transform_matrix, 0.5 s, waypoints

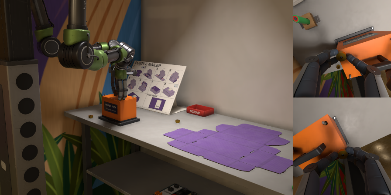R 384 -63 946, -1 -1 -100, -38 -92 1, 20, tips 0 -19 145, 12 17 147, -12 18 146. L 461 63 944, 0 0 -100, -41 -91 0, 20, tips 0 20 145, 12 -18 147, -12 -17 147. Base. Camera -584 -1236 1285, 68 70 -22, 72 -70 1
right matrix: 0.924 -0.382 -0.009 0.384 -0.382 -0.924 -0.011 -0.063 -0.004 0.014 -1.000 0.946; gripper: 0.020; thumb: 0.000 -0.019 0.145; index: 0.012 0.017 0.147; middle: -0.012 0.018 0.146
left matrix: 0.912 -0.411 0.002 0.461 -0.411 -0.912 0.000 0.063 0.002 -0.001 -1.000 0.944; gripper: 0.020; thumb: 0.000 0.020 0.145; index: 0.012 -0.018 0.147; middle: -0.012 -0.017 0.147
base: 0.000 0.000 0.000

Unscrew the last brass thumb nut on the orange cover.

right matrix: 0.999 0.040 0.000 0.383 0.040 -0.999 -0.001 -0.062 0.000 0.001 -1.000 0.946; gripper: 0.000; thumb: 0.000 0.001 0.136; index: 0.012 0.001 0.140; middle: -0.012 0.002 0.140
left matrix: 1.000 0.008 -0.002 0.462 0.008 -1.000 -0.002 0.062 -0.002 0.002 -1.000 0.945; gripper: 0.000; thumb: 0.000 0.002 0.138; index: 0.012 -0.004 0.141; middle: -0.012 -0.001 0.141
